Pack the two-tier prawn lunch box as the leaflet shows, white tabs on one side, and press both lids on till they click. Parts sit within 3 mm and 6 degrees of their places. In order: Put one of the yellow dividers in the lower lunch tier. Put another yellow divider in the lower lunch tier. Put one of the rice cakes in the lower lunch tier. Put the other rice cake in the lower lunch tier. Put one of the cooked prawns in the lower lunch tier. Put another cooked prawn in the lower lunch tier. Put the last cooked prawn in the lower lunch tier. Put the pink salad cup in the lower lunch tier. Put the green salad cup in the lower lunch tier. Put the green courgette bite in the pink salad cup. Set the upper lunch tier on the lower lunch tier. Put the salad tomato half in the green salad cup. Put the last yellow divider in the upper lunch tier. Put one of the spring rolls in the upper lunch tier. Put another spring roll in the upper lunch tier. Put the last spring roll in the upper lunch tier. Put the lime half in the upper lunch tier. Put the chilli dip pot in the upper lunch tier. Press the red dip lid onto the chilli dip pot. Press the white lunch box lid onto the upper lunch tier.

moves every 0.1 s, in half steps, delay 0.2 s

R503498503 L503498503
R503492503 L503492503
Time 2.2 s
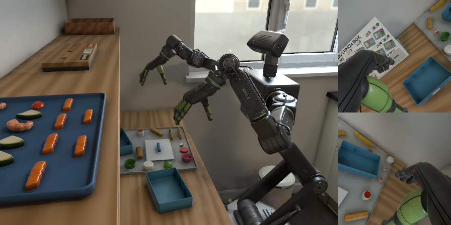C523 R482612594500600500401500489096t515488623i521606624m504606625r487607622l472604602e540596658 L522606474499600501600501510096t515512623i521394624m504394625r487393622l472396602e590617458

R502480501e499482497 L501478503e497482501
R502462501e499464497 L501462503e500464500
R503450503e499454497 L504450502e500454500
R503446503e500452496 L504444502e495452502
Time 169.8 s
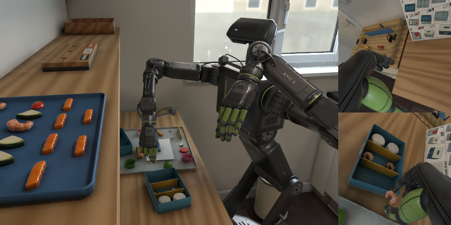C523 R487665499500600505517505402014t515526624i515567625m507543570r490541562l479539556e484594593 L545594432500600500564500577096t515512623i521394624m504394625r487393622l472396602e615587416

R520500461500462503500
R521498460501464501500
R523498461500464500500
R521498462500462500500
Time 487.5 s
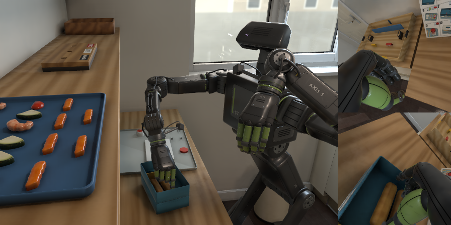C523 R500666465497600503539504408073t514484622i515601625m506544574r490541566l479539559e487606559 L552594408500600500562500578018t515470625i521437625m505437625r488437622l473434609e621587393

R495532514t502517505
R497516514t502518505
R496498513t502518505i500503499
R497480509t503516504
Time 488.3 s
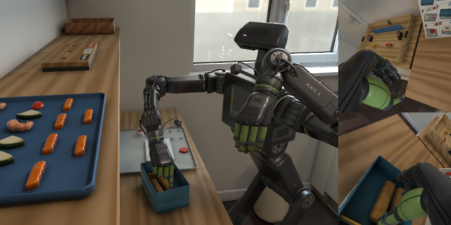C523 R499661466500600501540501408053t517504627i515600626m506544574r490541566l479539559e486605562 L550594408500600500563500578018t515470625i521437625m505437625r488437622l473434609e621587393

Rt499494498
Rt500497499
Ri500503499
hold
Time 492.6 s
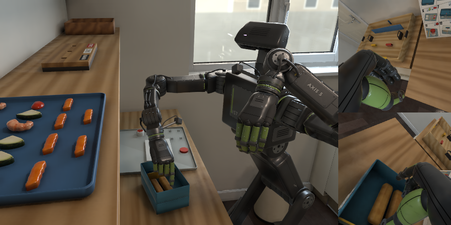C523 R500661466500600500540500408068t515491624i515603625m506544574r490540566l479539560e486605563 L551594408500600500562500578018t515470625i521437625m505437625r488437622l473434609e622587393

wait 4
R500508503 Le504494499
R500520503
R500524500
R500526503
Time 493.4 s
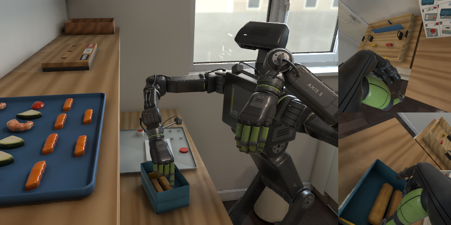C523 R500661466500600500540500408068t515491624i515603625m506544574r490540566l479539560e486605562 L551594408500600500562500578018t515470625i521437625m505437625r488437622l473434609e622586393

R500512503
Rt499504501
hold
Rt500506502
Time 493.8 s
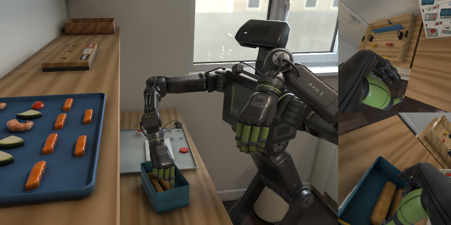C523 R500665466499600501540501408071t515487623i515603625m506544574r490540566l479539560e487607561 L551594408500600500562500578018t515470625i521437625m505437625r488437622l473434609e622586393

Rt500507502
R499500507t500508502
R500494506t499508502
R501490501t499507502
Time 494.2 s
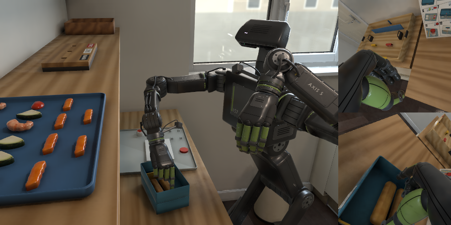C523 R500665466499600501540501408071t516487623i515603625m506544574r490540566l479539560e487607561 L551594408500600500562500578018t515470625i521437625m505437625r488437622l473434609e622586393

R503488497
R503488500t499500500
Rt500497499
Rt501496499
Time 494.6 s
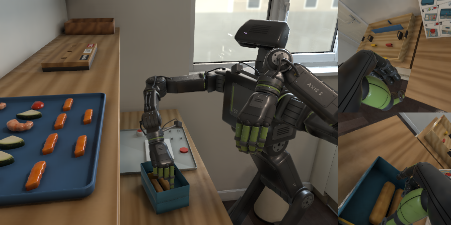C523 R500663465500600500540500408063t515495625i515603625m506544574r490540566l479539560e487606561 L551595408500600500562500578018t515470625i521437625m505437625r488437622l473434609e622586393

R500498503t501497499
hold
R501504501
R503508503
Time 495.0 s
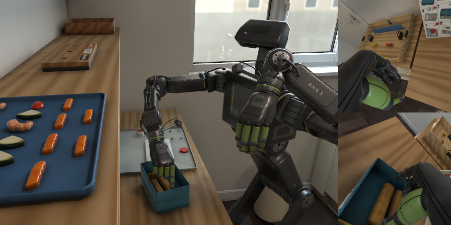C523 R500663465500600500540500408067t515492624i515603625m506544574r490540566l479539560e486606562 L551594408500600500562500578018t515470625i521437625m505437625r488437622l473434609e622586393

R501510504
R500508506
R500508506
R503508506
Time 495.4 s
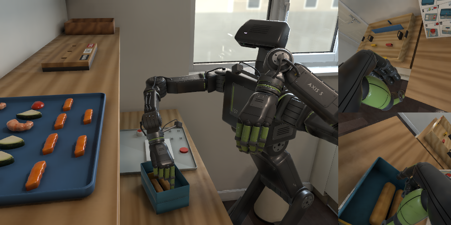C523 R500665465500600500540500408067t515491624i515603625m506544574r490540566l479539560e487607562 L551594408500600500562500578018t515470625i521437625m505437625r488437622l473434609e622586393

R501506504
hold
hold
hold
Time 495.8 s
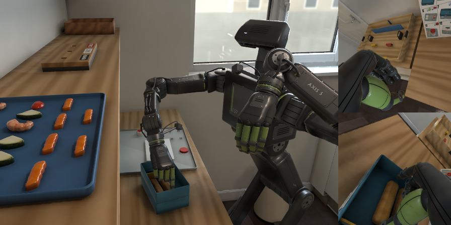C523 R500667466500600500540500408067t515491624i515603625m506544574r490540566l479539560e487608562 L551594408500600500562500578018t515470625i521437625m505437625r488437622l473434609e622586393

R503504503
R501510504
hold
R500500503
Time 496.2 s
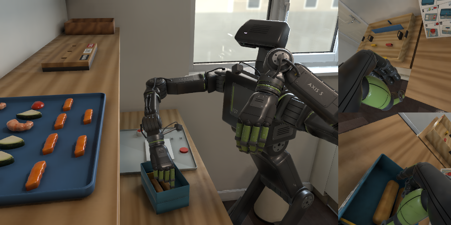C523 R500668466500600500540500408067t515491624i515603625m506544574r490540566l479539560e487609562 L551594408500600500562500578018t515470625i521437625m505437625r488437622l473434609e622586393

hold
hold
R501504504
R501508504
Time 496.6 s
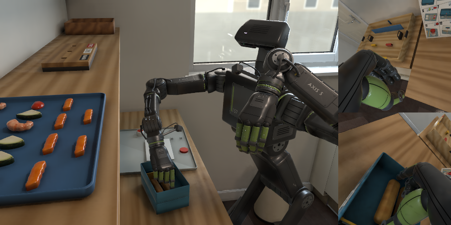C523 R500668466500600500540500408067t515491624i515603625m506544574r490540566l479539560e487609562 L551594408500600500562500578018t515470625i521437625m505437625r488437622l473434609e622586393

hold
hold
hold
R503498503
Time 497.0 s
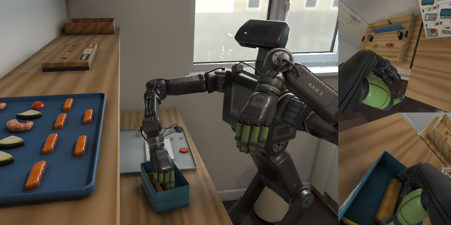C523 R500670466500600500540500408067t515491624i515603625m506544574r490540566l479539560e487610562 L551594408500600500562500578018t515470625i521437625m505437625r488437622l473434609e622586393

R504498501
R506498500
R506498500
hold
hold
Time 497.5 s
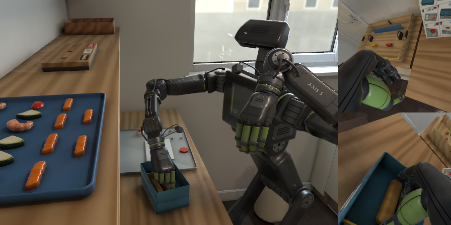C523 R501670466500600500540500408067t515491624i515603625m506544574r490540566l479539560e487610562 L551594408500600500562500578018t515470625i521437625m505437625r488437622l473434609e622586393

hold
R503498503
R504498501
R504498501
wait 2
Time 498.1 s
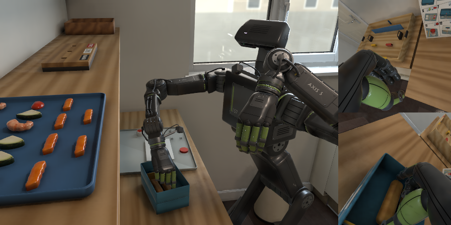C523 R501670466500600500540500408067t515491624i515603625m506544574r490540566l479539560e487610562 L551594408500600500562500578018t515470625i521437625m505437625r488437622l473434609e622586393

R501488504
R500476506e499486501
R499460504e497474503
R500446503e497470503
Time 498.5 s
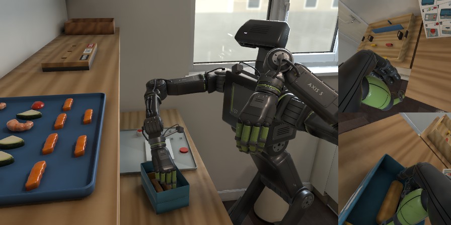C523 R501668466500600500540500408067t515491624i515603625m506544574r490540566l479539560e487608562 L551594408500600500562500578018t515470625i521437625m505437625r488437622l473434609e622586393

R503442503e499472499
R503444503e499472501
R500466503
hold
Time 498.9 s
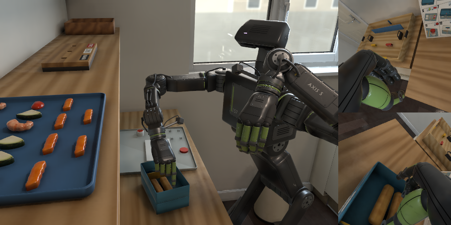C523 R501657466500600500540500408067t515491624i515603625m506544574r490540566l479539560e486602563 L551594408500600500562500578018t515470625i521437625m505437625r488437622l473434609e622586393

hold
hold
R489496526500508500500
R476492551500518500500
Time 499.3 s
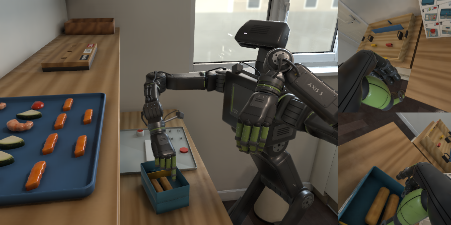C523 R501655466500600500540500408067t515491624i515603625m506544574r490540566l479539560e486601563 L551594408500600500562500578018t515470625i521437625m505437625r488437622l473434609e622586393

R463494576499528499500
R456498591499534499500
R452500596500536500500e513488596
R454500594500536500500e520484594
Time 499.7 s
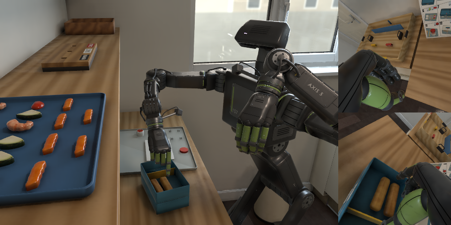C523 R495654478500600499525499403067t515491624i515603625m506544574r490540566l479539560e487600580 L551594408500600500562500578018t515470625i521437625m505437625r488437622l473434609e622586393

R454500591500536500500
R452502593501536499500
R451500594501536499500
R452502596500536500500
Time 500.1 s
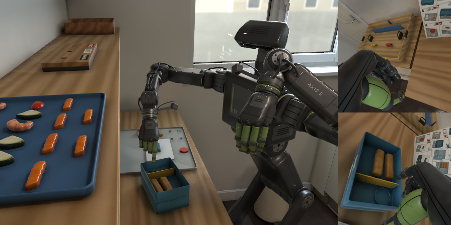C523 R484654498500600499497499400067t515491624i515603625m506544574r490540566l479539560e492598600 L551594408500600500562500578018t515470625i521437625m505437625r488437622l473434609e622586393

R454502594501536501500
R454500594501536501500e544496564
R454500591500536500500
R454500591500536500500
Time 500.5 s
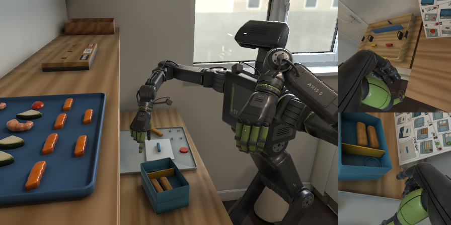C523 R473655519500600500470500405067t515491624i515603625m506544574r490540566l479539560e502599617 L551594409500600500562500578018t515470625i521437625m505437625r488437622l473434609e622586393

R454502594501536499500
R452500593501536499500
R452500593500534500500
R455500590501534501500
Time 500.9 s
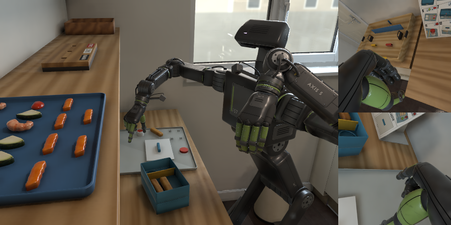C523 R463656539501600499444500417067t515491624i515603625m506544574r490540566l479539560e512600628 L551594409500600500562500578018t515470625i521437625m505437625r488437622l473434609e622586393

R462500580501530501500
R470500563500524500500
R484500534500514500500
R495498511
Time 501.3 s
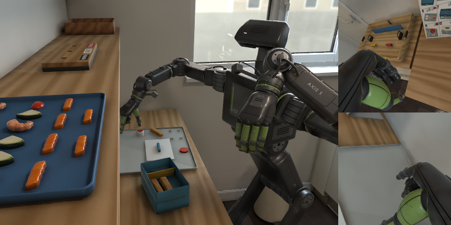C523 R454656556500600499428500431067t515491624i515603625m506544574r490540566l479539560e518601633 L551594409500600500562500578018t515470625i521437625m505437625r488437622l473434609e622586393

hold
hold
hold
hold
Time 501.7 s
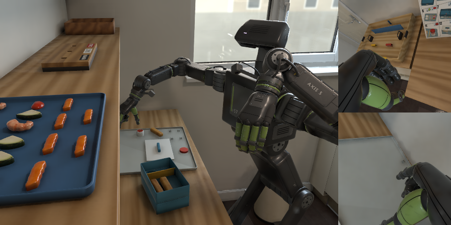C523 R451656560500600499424500436067t515491624i515603625m506544574r490540566l479539560e519601634 L551594409500600500562500578018t515470625i521437625m505437625r488437622l473434609e622586393

R504496499
hold
hold
hold
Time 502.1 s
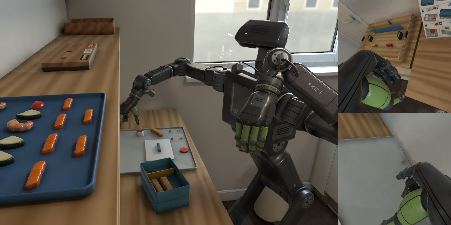C523 R452656560500600499424500435067t515491624i515603625m506544574r490540566l479539560e519601634 L551594409500600500562500578018t515470625i521437625m505437625r488437622l473434609e622586393

R503498500 B497498500
B489493500
B477486500
B465480500
B456475499
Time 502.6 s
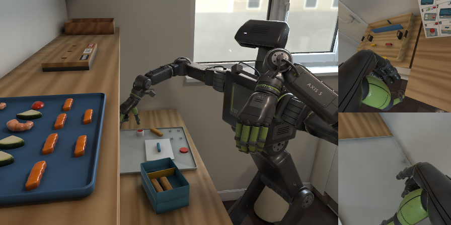C523 R452656561501600500424500435067t515491624i515603625m506544574r490540566l479539560e521601636 L551595409500600501562499578018t515470625i521437625m505437625r488437622l473434609e623586395

B450471499
B448469500
B450470500
B454473499
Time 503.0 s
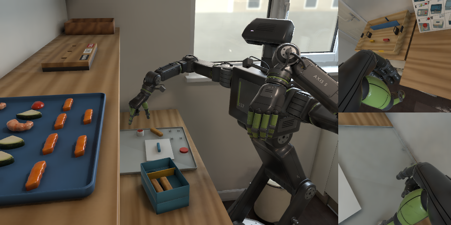C523 R465656580500600499424500436067t515491624i515603625m506544574r490540566l479539560e533601654 L564594428500600500563500578018t515470625i521437625m505437625r488437622l473434609e635586412

B461478499
B471483500
B483490500
B494496500
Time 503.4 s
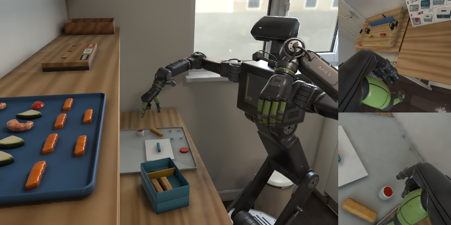C523 R479656602500600499423499436067t515491624i515603625m506544574r490540566l479539560e547601676 L578594450500600500563500578018t515470625i521437625m505437625r488437622l473434609e649586434

hold
hold
hold
hold
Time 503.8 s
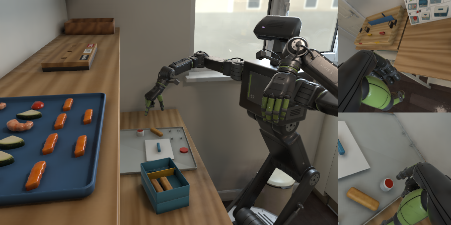C523 R480656603500600500424500436067t515491624i515603625m506544574r490540566l479539560e548601677 L579595452500600500563500578018t515470625i521437625m505437625r488437622l473434609e650586436

hold
hold
hold
hold
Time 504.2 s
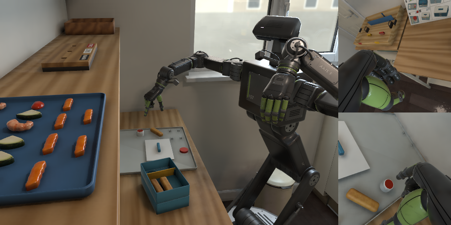C523 R481656604500600499423500436067t515491624i515603625m506544574r490540566l479539560e548601677 L579594452500600500563500578018t515470625i521437625m505437625r488437622l473434609e650586436

hold
R503524503t500511501i500489501
R504550504t500514501i500485501
R506560506t500513500i500487500
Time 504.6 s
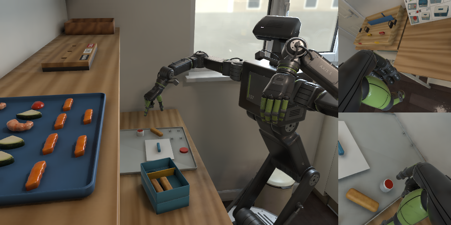C523 R480656604500600499423500436067t515491624i515603625m506544574r490540566l479539560e548601677 L579594452500600500563500578018t515470625i521437625m505437625r488437622l473434609e650586436

R504556504501500501500t500510500i500490500
R503532503t500511500i500489500
R503508503t500512500i500488500
Rt500510500i500494500
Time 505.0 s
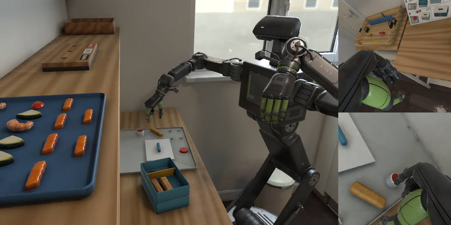C523 R481668604500600500424500436044t515506625i515586625m506544574r490540566l479539560e547602677 L579594452500600500563500578018t515470625i521437625m505437625r488437622l473434609e650586436

R503498500t500502500i500495500
Rt500502500
Rt500499500i500498500
Rt500507499i500492499m500500499r500500499l500500499
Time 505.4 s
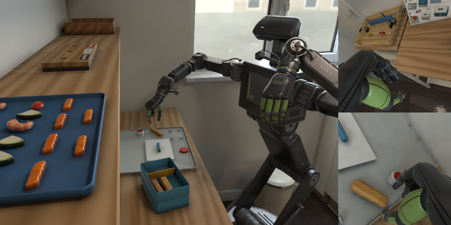C523 R481670605500600500423500436026t515518625i515574626m506544574r490540566l479539560e547603677 L579594452500600500563500578018t515470625i521437625m505437625r488437622l473434609e650586436

Rt500501500i500499500m499500500r499500500l500500499
Rt500502500l500499500
Rm500500501l500500501
hold
Ri499501500
hold
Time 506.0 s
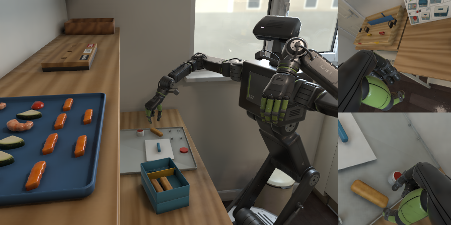C523 R481670605500600500423500436023t515521625i515573626m506544575r490540566l478539560e547603677 L579594452500600500563500578018t515470625i521437625m505437625r488437622l473434609e650586436

Rr501500500
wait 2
R511518480
R520538461
R519550466
R511550480
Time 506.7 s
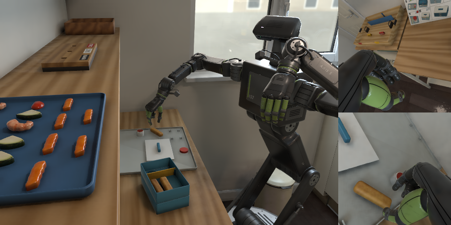C523 R483674600500600500423500436023t515521625i515573626m506544575r490540566l479539560e545604675 L579594452500600500563500578018t515470625i521437625m505437625r488437622l473434609e650586436

R507540493
R504526498
R501512501
hold
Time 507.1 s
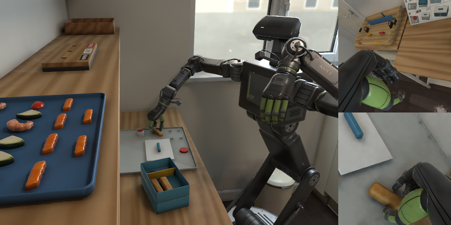C523 R484683598500600500423500436023t515521625i515573626m506544575r490540566l479539560e542606672 L579594452500600500563500578018t515470625i521437625m505437625r488437622l473434609e650586436

hold
hold
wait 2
R500500503t499499500
hold
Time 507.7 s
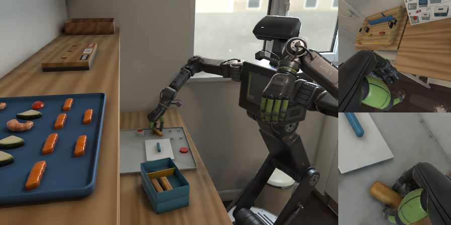C523 R484684598500600500423500436023t515521625i515573626m506544575r490540566l479539560e542606672 L579594452500600500563500578018t515470625i521437625m505437625r488437622l473434609e650586436

hold
R501502501i500501500
R501504501
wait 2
R501502501
R501498501t500505500i500495500
hold
Rt500505500i500494500
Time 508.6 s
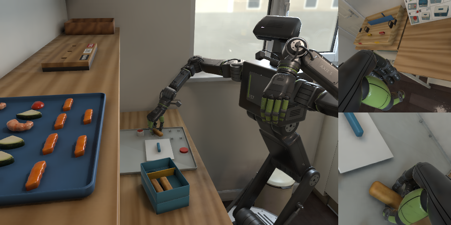C523 R484684598500600500423500436023t515520625i515573625m506544575r490540566l479539560e542606672 L579594452500600500563500578018t515470625i521437625m505437625r488437622l473434609e650586436

Rt500505500i500494500
Rt500505500i500494500
Rt500505500i500494500
Rt500503499i500496499m500500499r500500499l500500499
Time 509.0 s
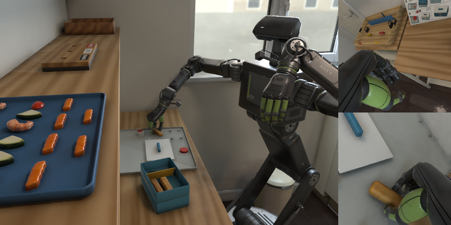C523 R484683598500600500423500436014t515526625i515567626m506544575r490540566l479539560e542606672 L579594452500600500563500578018t515470625i521437625m505437625r488437622l473434609e650586436

R501500499m500500498r500501498l500500498
R503500486m500500497l500500497
R505498474t500502499m500500498r500500499l500500499
R505498480t500501500i500500501m500500501r500499501l500500501
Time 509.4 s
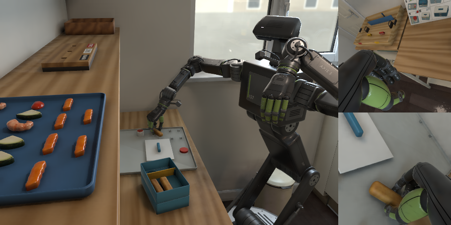C523 R484684597500600500423500436013t515526624i515565625m506544573r491541564l478539558e541606672 L579594452500600500563500578018t515470625i521437625m505437625r488437622l473434609e650586436

Rt500499500i500502500
Rt500497500i500505500
Rt500495500i500507500
Rt500494500i500510500
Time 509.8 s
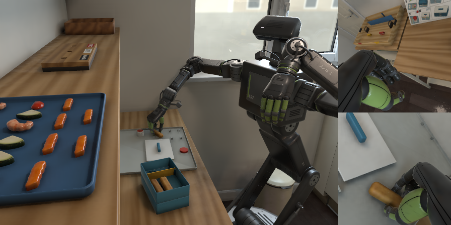C523 R484683594500600500423500436015t515525624i515566626m506544573r491540565l478539559e540607670 L579594452500600500563500578018t515470625i521437625m505437625r488437622l473434609e650586436

Rt500497500
Ri500506499
hold
Ri500499500m500500501
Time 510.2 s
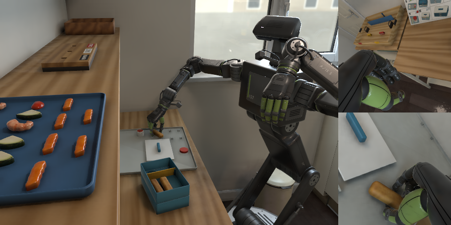C523 R484684594500600500423500436025t515520624i515576625m506544574r491540565l478539559e540607670 L579594452500600500563500578018t515470625i521437625m505437625r488437622l473434609e650586436

Ri500497500l501500501
hold
Ri500498500
R501492499t501493500i500506500
R501468499t501481500i500518500
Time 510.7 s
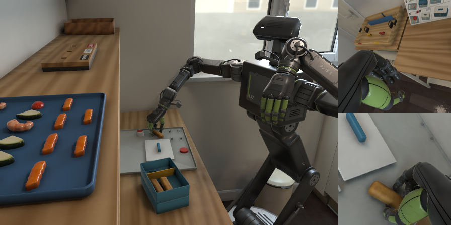C523 R484684594500600500423500436024t515520624i515574625m506544575r491540565l479539560e540607670 L579594452500600500563500578018t515470625i521437625m505437625r488437622l473434609e650586436

R501442501t500470499i500528500
R501434501500492500500t500475499i500523499
R501440499500482500500t500485498i500513498
R499464499500474500500
